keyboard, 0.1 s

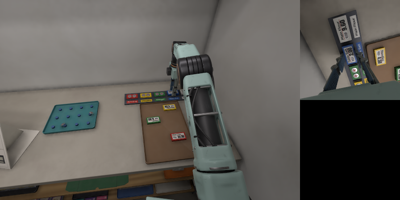R 147 597 690, 0 100 -1, 12 -1 -99, 39. Base. Camera 639, 0 70 71, 100 0 0

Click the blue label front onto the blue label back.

> s1 z10
